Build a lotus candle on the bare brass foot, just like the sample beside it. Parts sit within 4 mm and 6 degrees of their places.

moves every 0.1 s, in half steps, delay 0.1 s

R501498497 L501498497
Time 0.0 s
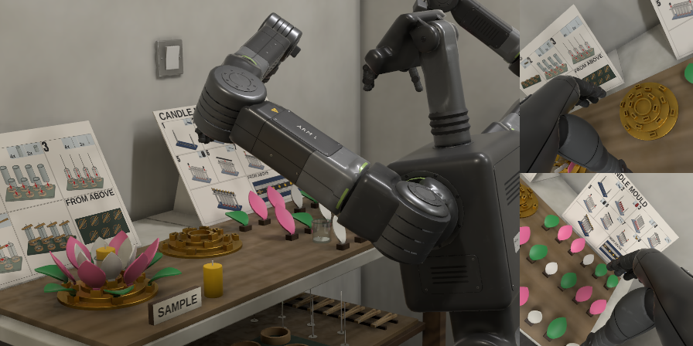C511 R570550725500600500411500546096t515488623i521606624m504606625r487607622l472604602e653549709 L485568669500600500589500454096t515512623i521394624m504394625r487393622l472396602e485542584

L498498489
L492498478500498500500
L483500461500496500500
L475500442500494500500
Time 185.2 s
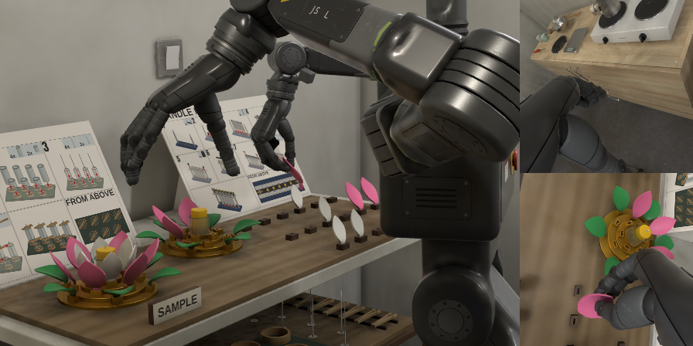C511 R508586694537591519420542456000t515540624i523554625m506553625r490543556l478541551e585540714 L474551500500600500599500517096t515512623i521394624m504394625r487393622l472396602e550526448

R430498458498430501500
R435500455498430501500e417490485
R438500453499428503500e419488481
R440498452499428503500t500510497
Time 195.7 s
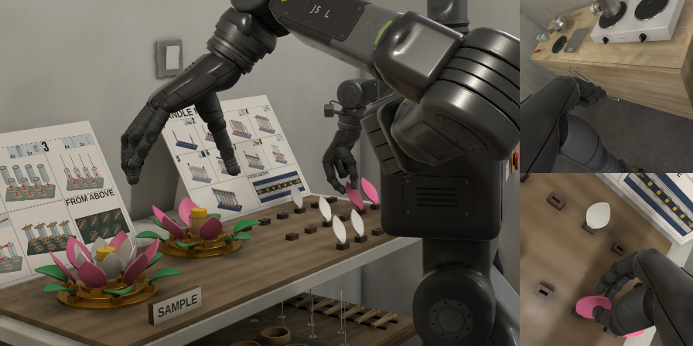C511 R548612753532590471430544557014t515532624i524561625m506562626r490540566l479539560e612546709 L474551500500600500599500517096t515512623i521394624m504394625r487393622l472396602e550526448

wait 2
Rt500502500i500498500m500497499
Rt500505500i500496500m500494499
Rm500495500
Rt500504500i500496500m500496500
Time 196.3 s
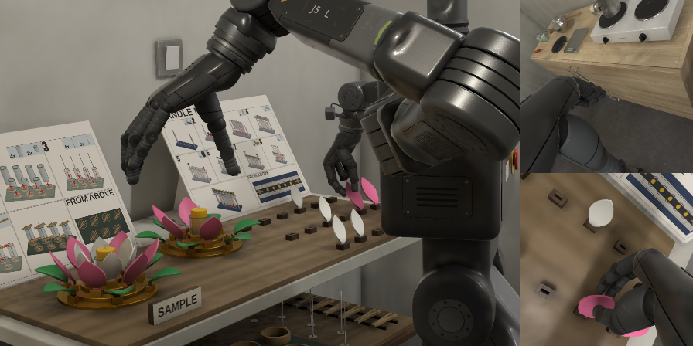C511 R549613752532590471430544557010t515534624i524560625m506559625r490540566l479539560e612546709 L474551500500600500599500517096t515512623i521394624m504394625r487393622l472396602e550526448

Rt500504500i500496500m500496500
Rt500504500i500496500m500495500
Rt500503500i500495500
Rt500501499i500498500m500499499
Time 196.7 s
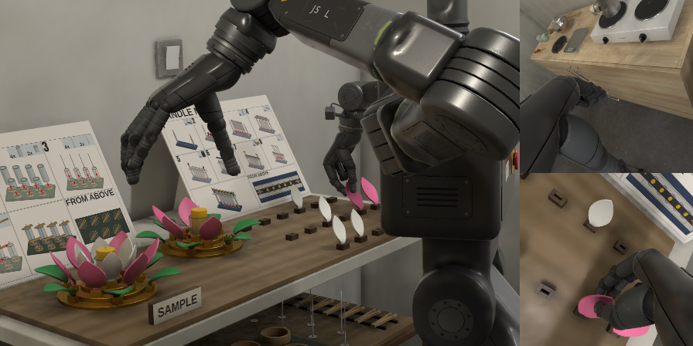C511 R549613752532590471430544557001t515538625i524555625m506554626r490540566l479539560e612546709 L474551500500600500599500517096t515512623i521394624m504394625r487393622l472396602e550526448

Rt500506498i499499499m500498498r500500499l500500499
Rt501511496i499498498m499496497r500500497l500500498
Rt501513496i499496498m499495498l500500497
R499496498r500500497
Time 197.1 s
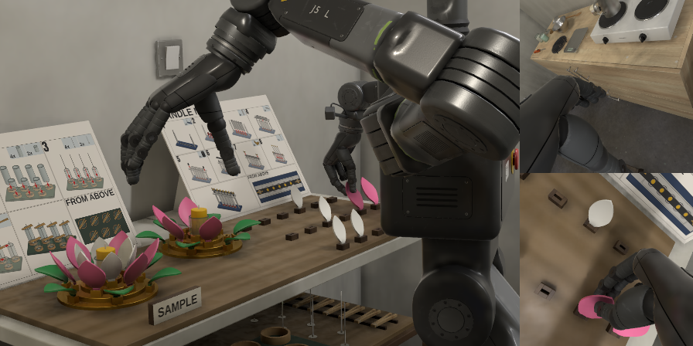C511 R549613752532590471430544557000t515539624i523554625m506553625r490540565l479539559e612546709 L474551500500600500599500517096t515512623i521394624m504394625r487393622l472396602e550526448

R497494499t501511496r500500497l501501497
R498488501m500494497r500500497
R498482501r500500497l501501498
R497474499r500501497l500500498
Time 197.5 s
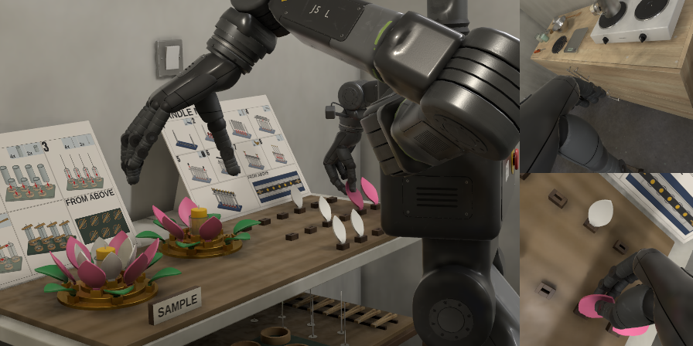C511 R549612752532590471430544557000t515540624i524554625m506553625r490540561l479540555e612546709 L474551500500600500599500517096t515512623i521394624m504394625r487393622l472396602e550526448

R497466499
R497456499r500501498l500500498
R497448499
R497442499
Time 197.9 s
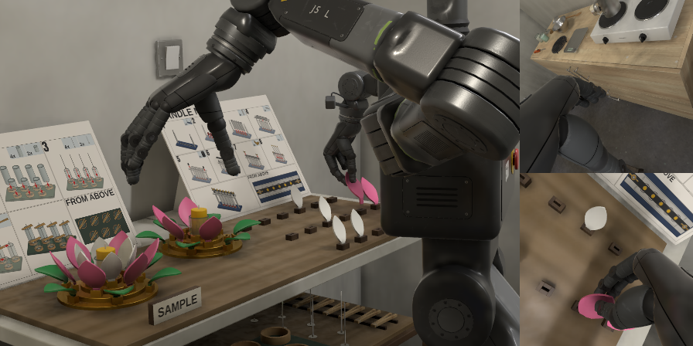C511 R549605753532590471430543557000t515540624i524554625m506553625r490541558l479540553e613546708 L474551500500600500599500517096t515512623i521394624m504394625r487393622l472396602e550526448

R497440499r500501499l500501499
R497446499
R497458499
R497476499r499501499l500501500
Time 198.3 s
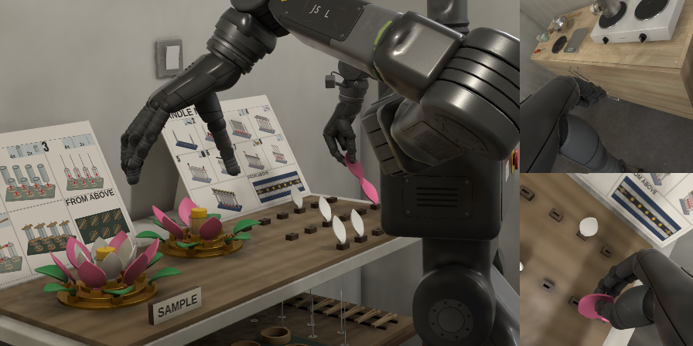C511 R549594753532590471430543557000t515540624i524554625m506553625r490542557l478541551e613545708 L474551500500600500599500517096t515512623i521394624m504394625r487393622l472396602e550526448

hold
hold
hold
R494492499500502500500
R488486496500504500500
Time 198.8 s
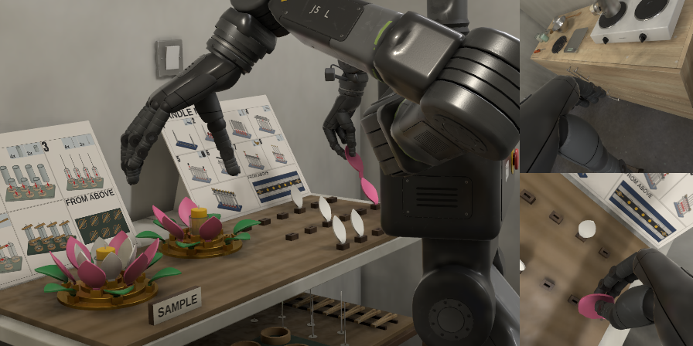C511 R549591753532590471430544557000t515540624i524554625m506553625r490543556l478542551e612545709 L474551500500600500599500517096t515512623i521394624m504394625r487393622l472396602e550526448

R473482492500512500500
R455482487500522500500
R430484480502534499500
R413488475503542501500
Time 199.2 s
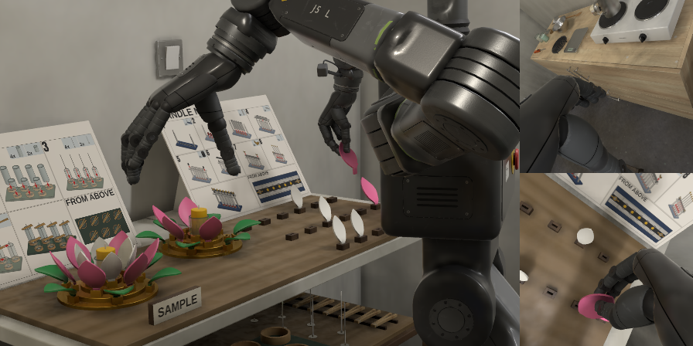C511 R544588751529590468435543562000t515540624i524554625m506553625r490543556l478542551e610545710 L475551500500600500599500517096t515512623i521394624m504394625r487393622l472396602e550526448

R400494467503548501500
R399498463501554502500
R399500456501556502500
R403498450503556501500e431492509
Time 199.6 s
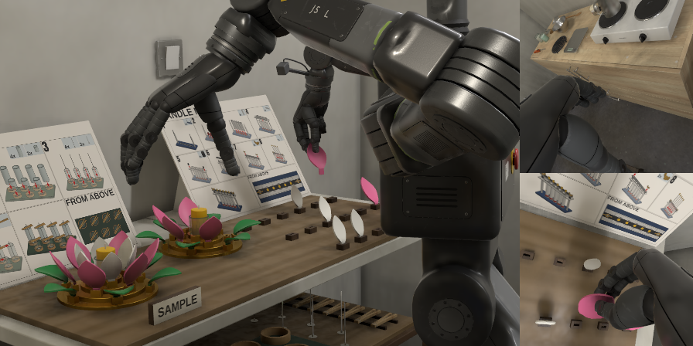C511 R525587745517591461459542581000t515540624i524554625m506553625r490543556l478542551e598545713 L474551500500600500599500517096t515512623i521394624m504394625r487393622l472396602e550526448

R407498443503556501500e430490507
R411498438503556501500e425488503
R415500430502556499500e424496499
R418496423503556501500
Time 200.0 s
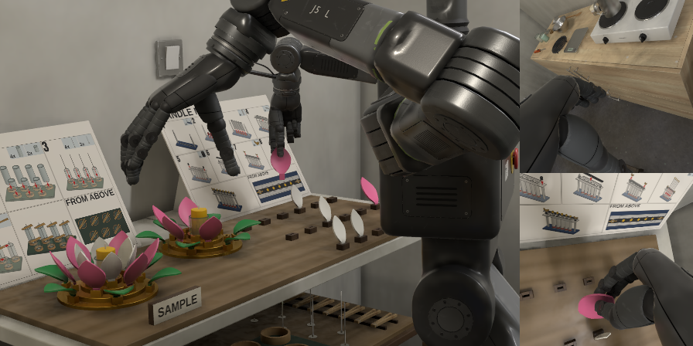C511 R505587734501591459493541591000t515540624i524554625m506553625r490543556l478542551e583543714 L474551500500600500599500517096t515512623i521394624m504394625r487393622l472396602e550526448

R424500419503556501500
R430500417502554499500
R437504415500552500500
R444508419500548500500
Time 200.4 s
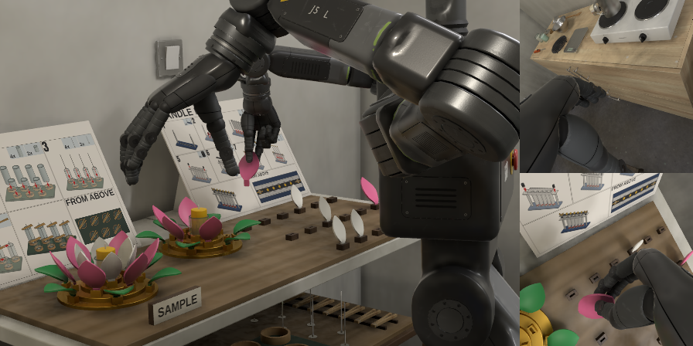C511 R489587717486592464529539588000t515540624i524554625m506553625r490543556l478542551e567543712 L474551500500600500599500517096t515512623i521394624m504394625r487393622l472396602e550526448

R456520433500540500500
R467532452502528499500e455508485
R481544472500518500500t500509497i499495498e477510491
R492550488
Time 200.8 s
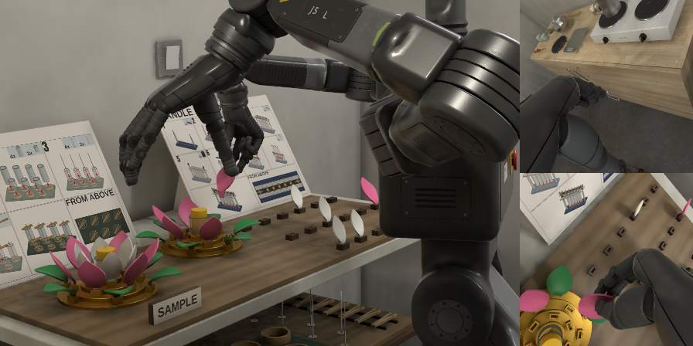C511 R479591704477593470552538576000t515540624i524554625m506553625r490543556l478542551e554544709 L474551500500600500599500517096t515512623i521394624m504394625r487393622l472396602e550526448

R499552498
R498544501
R500534500500500500500
R500524500
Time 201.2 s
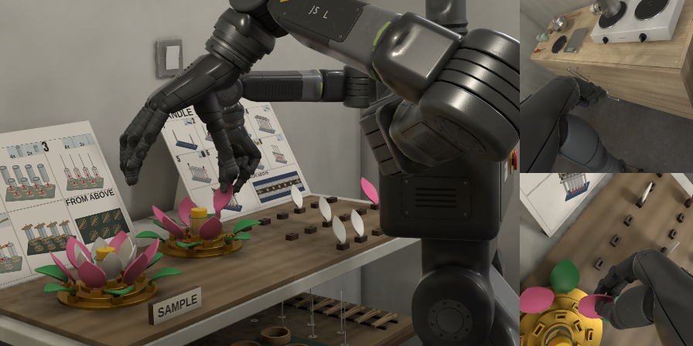C511 R478601702475592471555538574000t515540624i524554625m506553625r490543556l478542551e553548708 L474551500500600500599500517096t515512623i521394624m504394625r487393622l472396602e550526448

R500512500
hold
hold
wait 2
R501500502
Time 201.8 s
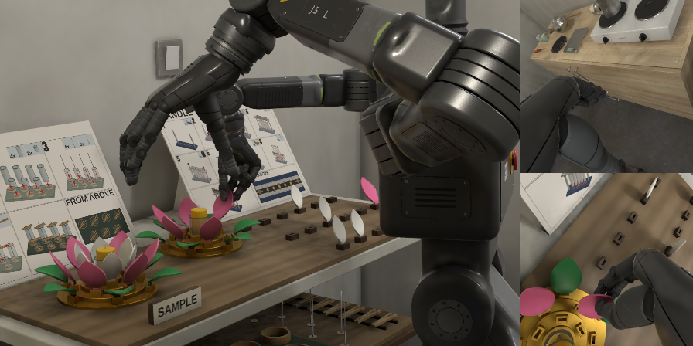C511 R478604702475592471555538574000t515540624i524554625m506553625r490543556l478542551e553549708 L474551500500600500599500517096t515512623i521394624m504394625r487393622l472396602e550526448

hold
R501500502
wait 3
R499506503499502498500
R498510504499504498500
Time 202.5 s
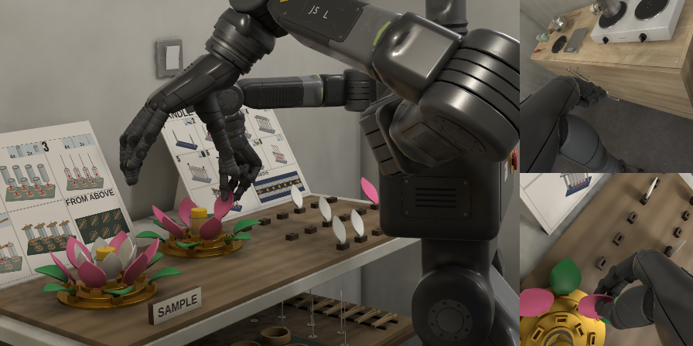C511 R478604702475592471555538574000t515540624i524554625m506553625r490543556l478542551e553549709 L474551500500600500599500517096t515512623i521394624m504394625r487393622l472396602e550526448

R498510504
R498506501
R499504498
R498504497
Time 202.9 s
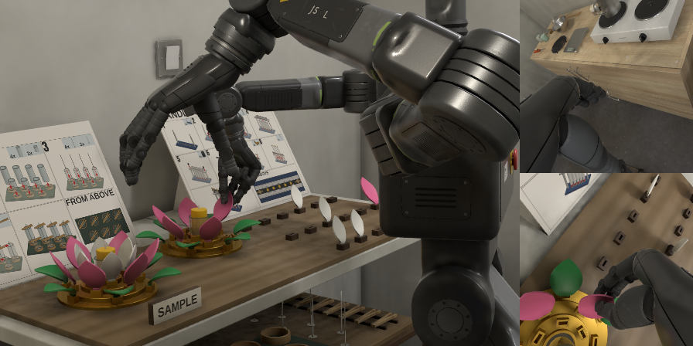C511 R478606702475592471557538573000t515540624i524554625m506553625r490543556l478542551e553550708 L474551500500600500599500517096t515512623i521394624m504394625r487393622l472396602e550526448

R499506498
R499508503
hold
hold
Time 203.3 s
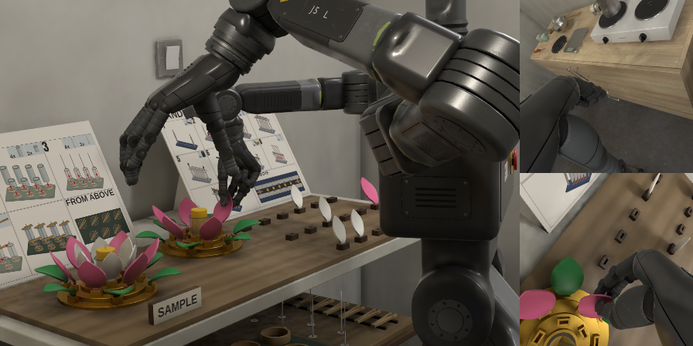C511 R478607702476592471557538573000t515540624i524554625m506553625r490543556l478542551e553551708 L474551500500600500599500517096t515512623i521394624m504394625r487393622l472396602e550526448

hold
R500502500
R500504500
R500506500
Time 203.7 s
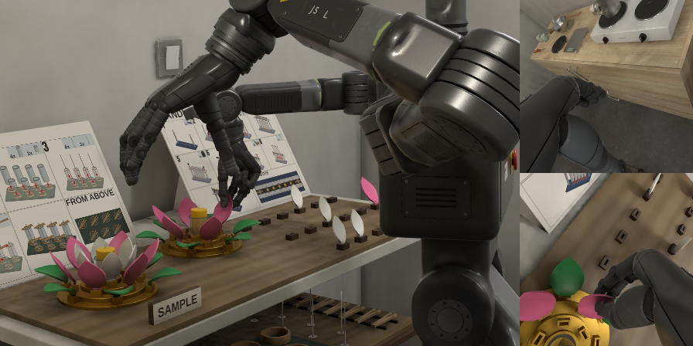C511 R478608702475592471557538573000t515540624i524554625m506553625r490543556l478542551e553551708 L474551500500600500599500517096t515512623i521394624m504394625r487393622l472396602e550526448

R500506500t501508498i499497499m500496498
Rt500503499i500499499m500499499
Rt500499500i500501500m500501500
R499500503t500499500i500501500m500501500
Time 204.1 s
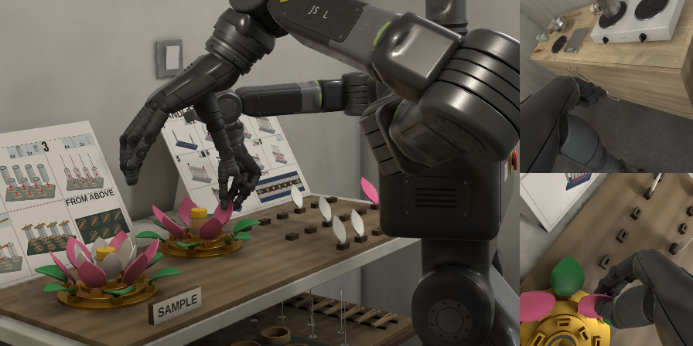C511 R478609702475592471557538573000t515539624i524554625m507554625r490543556l478542551e553551708 L474551500500600500599500517096t515512623i521394624m504394625r487393622l472396602e550526448

Rt500498500i500502500m500502500
Rt500498500i500503500m500502500
Rt500494500i500506500m500506500r500499501l500499501
Rt500495500m500506500r500497503l500500503
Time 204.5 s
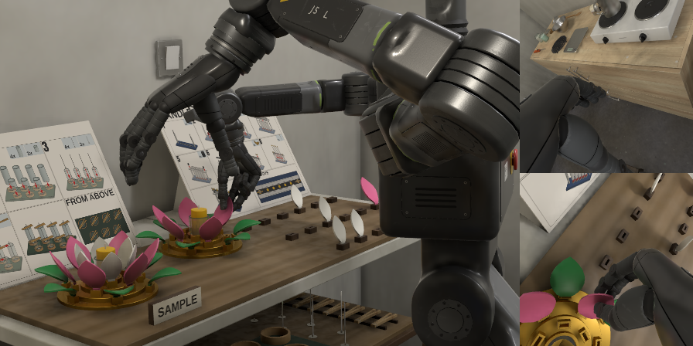C511 R478609702475592471557538573005t515537624i524557625m507556625r490543556l478542551e553551708 L474551500500600500599500517096t515512623i521394624m504394625r487393622l472396602e550526448

Rr500498506l500499504
Rr500499504l501497504
Rr500500503l501498504
R500496500r500500502l501499503
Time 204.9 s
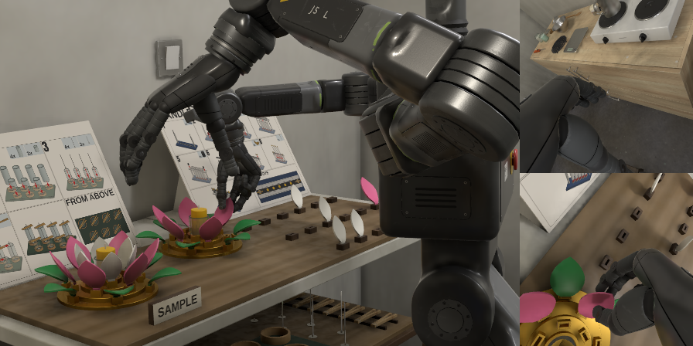C511 R478609702475592471557538573014t515532624i524561625m507562625r490540561l478539556e553551708 L474551500500600500599500517096t515512623i521394624m504394625r487393622l472396602e550526448

R501492502r500500502
R503484505r500500502l500500502
R506476508r500500502
R509468513r500500502
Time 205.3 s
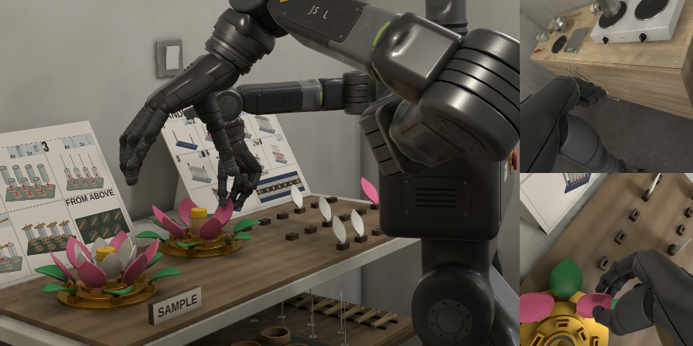C511 R479607703475592471557538573014t515532624i524561625m507562625r490540564l478539559e553551708 L474551500500600500599500517096t515512623i521394624m504394625r487393622l472396602e550526448

R514462517500496500500
R524464525500490500500l501500500
R537468535498482501500
R551478550497472499500e566484518
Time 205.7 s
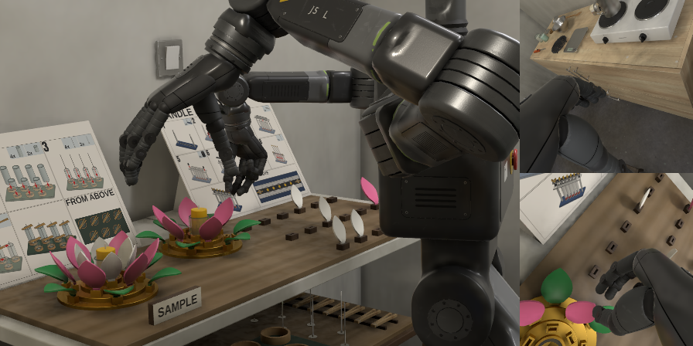C511 R483600707477592470553538576014t515532624i524561625m507562625r490540566l479539559e557548710 L474551500500600500599500517096t515512623i521394624m504394625r487393622l472396602e550526448

R564488561497464499500
R572494569497456499500
R577500573498452501500
R579500576498448501500
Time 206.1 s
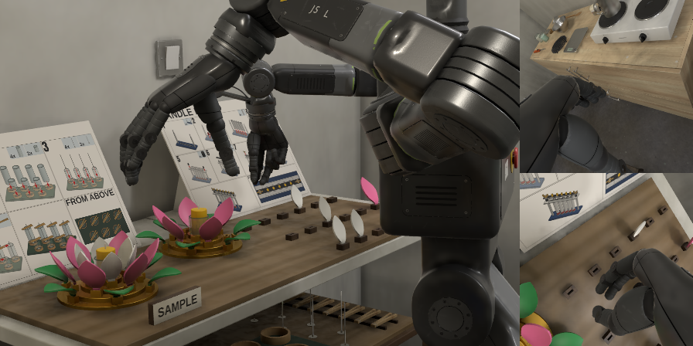C511 R496597719486592463531540586014t515532624i524561625m507562625r490540566l479539559e572546713 L474551500500600500599500517096t515512623i521394624m504394625r487393622l472396602e550525448

R581500575497448499500
R580500574497448499500
R580500574499450498500
R577500573499450498500
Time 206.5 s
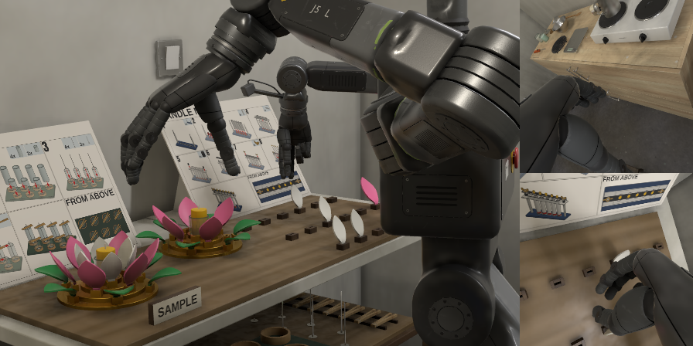C511 R514598734500591458498542591014t515532624i524561625m507562625r490540566l479539559e590546714 L474551500500600500599500517096t515512623i521394624m504394625r487393622l472396602e550525448

R577498573499448498500
R577498573499448498500
R579500572499448498500
R578500570499450498500
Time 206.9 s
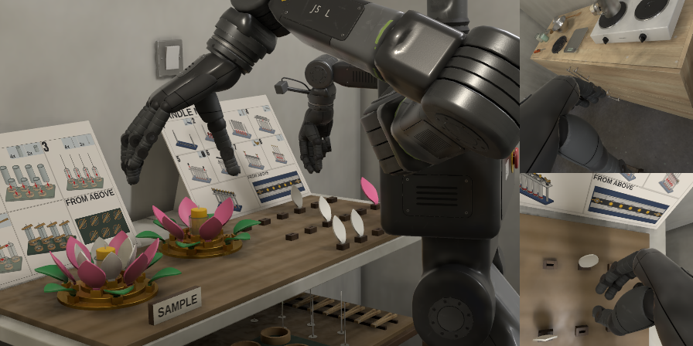C511 R531597750516590460466543584014t515532624i524561625m507562625r490540566l479539559e601546712 L475551500500600500599500517096t515512623i521394624m504394625r487393622l472396602e550525448

R577500569499450498500
R573502564499452498500
R566508557499456498500
R554516543499466498500
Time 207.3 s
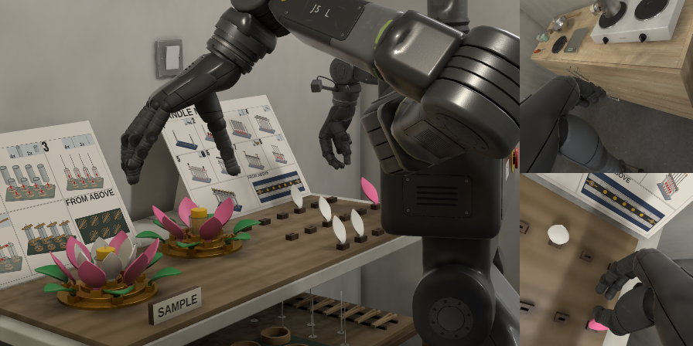C511 R548598764529590466440544567014t515532624i524561625m507562625r490540566l479539559e605545711 L474551500500600500599500517096t515512623i521394624m504394625r487393622l472396602e550525448

R541522528502476499500
R527524511502486499500
R514520500
R505512494500498500500
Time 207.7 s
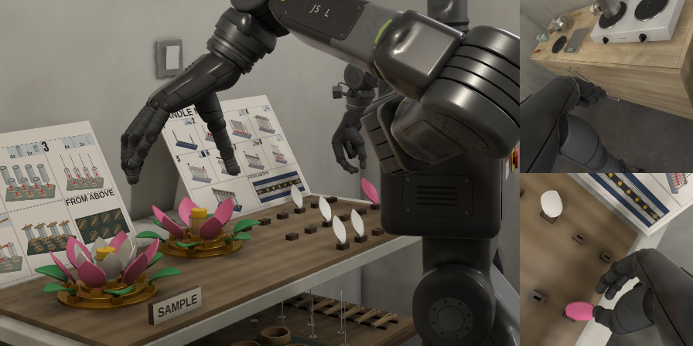C511 R556603769534589471431545557014t515532624i524561625m507562625r490540566l479539559e605546711 L474551500500600500599500517096t515512623i521394624m504394625r487393622l472396602e550525448

R501504497
hold
hold
R496498498
R498500497
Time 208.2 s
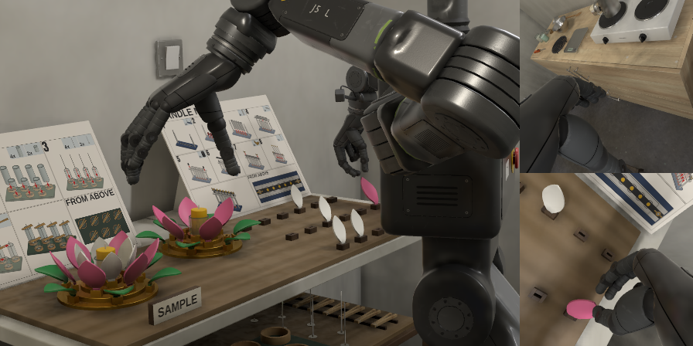C511 R557604769534590471431545557014t515532624i524561625m507562625r490540566l479539559e606545711 L474551500500600500599500517096t515512623i521394624m504394625r487393622l472396602e550525448

R499504496
R501510494
R503518491
R506524488501500502500
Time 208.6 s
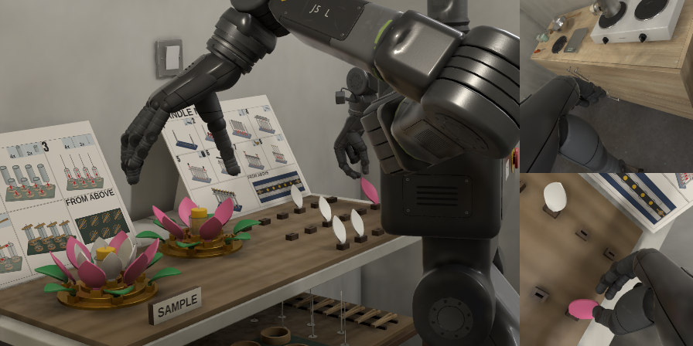C511 R557606768534590471431545557014t515532624i524561625m507562625r490540566l479539559e607545710 L474551500500600500599500517096t515512623i521394624m504394625r487393622l472396602e550525448

R508526487
R508526490
R504522492
R504514495
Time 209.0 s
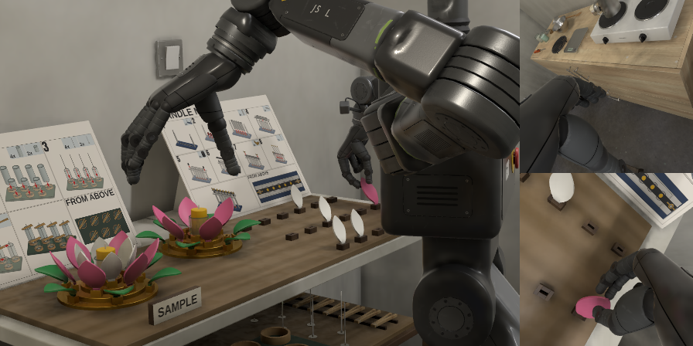C511 R559612766534590472430544557014t515532624i524561625m507562625r490540566l479539559e610545710 L475551500500600500599500517096t515512623i521394624m504394625r487393622l472396602e550525448

hold
R499500498
hold
Rt500505500i500496500m500495500
hold
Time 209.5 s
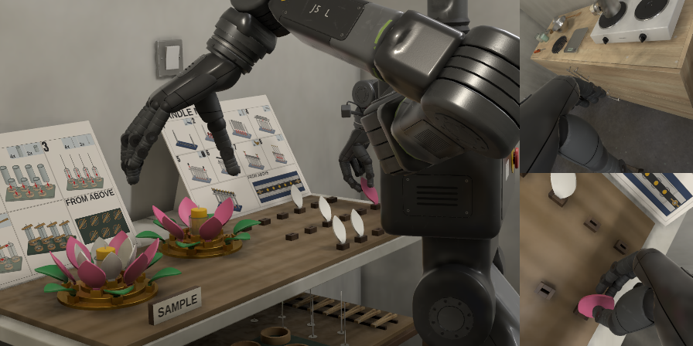C511 R559613765534590472430544557014t515532624i524561625m507562625r490540566l479539559e611545709 L474551500500600500599500517096t515512623i521394624m504394625r487393622l472396602e550525448

Rt500505500i500496500m500495500
Rt500505500i500496500m500495500
Rt500504500i500496500m500495500
Rt500505500i500496500m500495500
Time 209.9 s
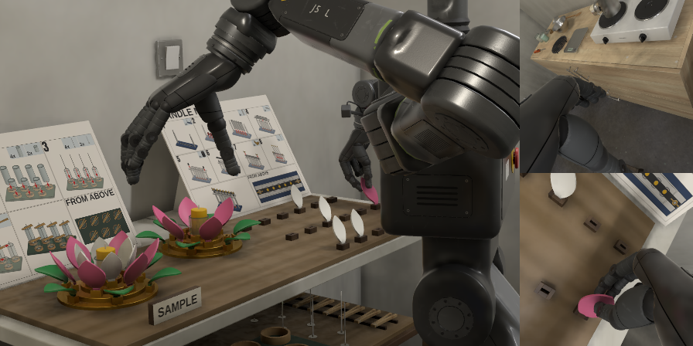C511 R559613765534590472430544557002t515538625i524556625m507555626r490540566l479539559e611545709 L474551500500600500599500517096t515512623i521394624m504394625r487393622l472396602e550525448

Rt500500499i500496500m500499499
R497496499t500505498i499500499m499498498
R497490499t501510497i499498499m499496498r500501499l500500499e504504499
R497484499t501514495i499497498m499494497r500500497l500500497e506504498
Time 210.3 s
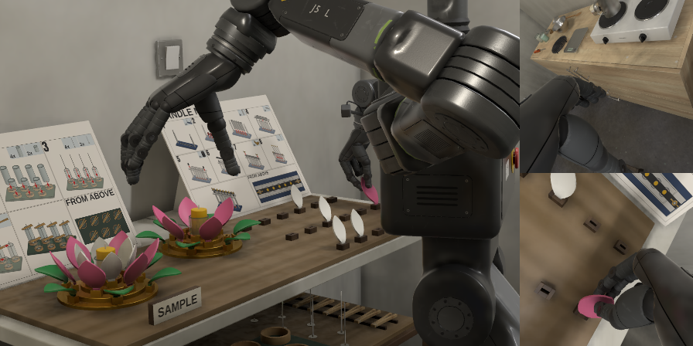C511 R559613765534590472430544557000t515539624i524554625m506554625r490540566l479539559e611545709 L474551500500600500599500517096t515512623i521394624m504394625r487393622l472396602e550525448

R499476498t501513496i499495498l501500497e506502498
R497468499m500493497r500500497e504498499
R497464499t501511496r500500497l501501498e503498498
R497462499l500500498e504498499
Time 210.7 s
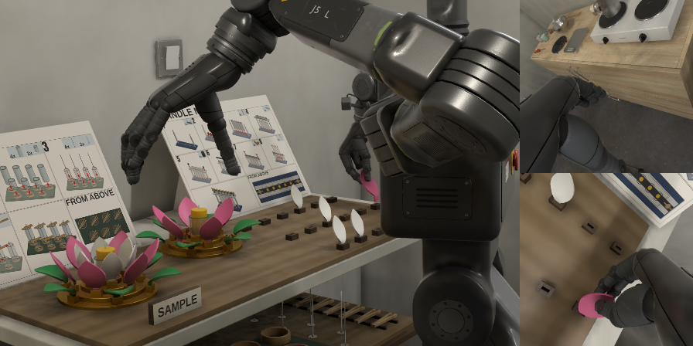C511 R559608765533590472430544557000t515541624i524554625m506554626r490540562l479539556e611545709 L475551500500600500599500517096t515512623i521394624m504394625r487393622l472396602e549526448

R497470499r500500497l500500498e503498501
R497484499l500500498e503500501
Rr500501497l500501498
hold
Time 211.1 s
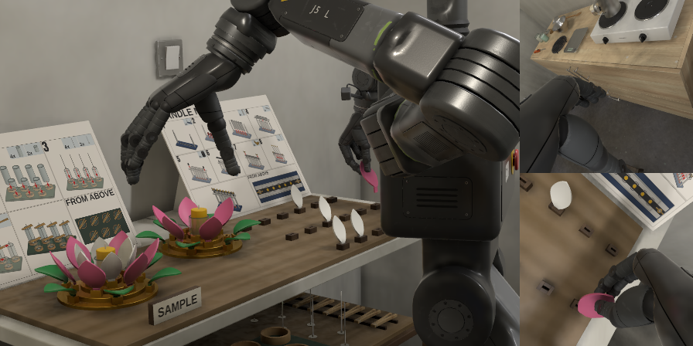C511 R559603765533590472430544557000t516541624i524554625m507553626r490540559l479540553e612545709 L474551500500600500599500517096t515512623i521394624m504394625r487393622l472396602e549526448

hold
Rt500511496r500501499l500501498
hold
R496498498
R495498496r500501499l500501500
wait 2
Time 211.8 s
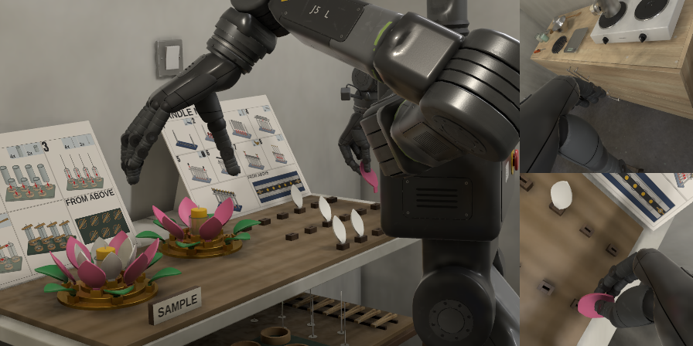C511 R559603765533590472430544557000t515541624i524554625m507553626r490542557l478541551e612545709 L474551500500600500599500517096t515512623i521394624m504394625r487393622l472396602e549526448

hold
R497488499
R497478499
R497462499
R497450499502498499500
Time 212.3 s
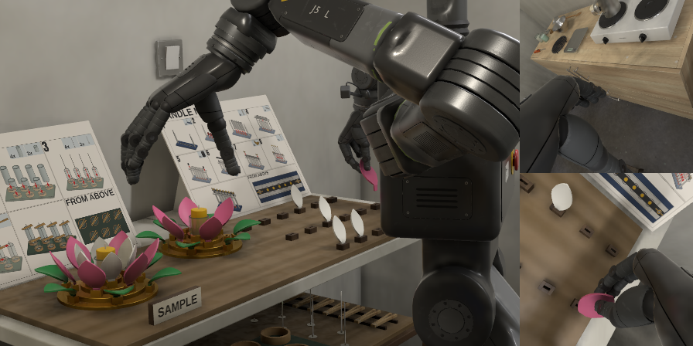C511 R559601765533590472430544557000t515541624i524554625m507553626r490542556l478542551e612545709 L474551500500600500599500517096t515512623i521394624m504394625r487393622l472396602e549526448

R495442496502490499500
R490444492500480500500
R482456488500466500500
R476470487500452500500
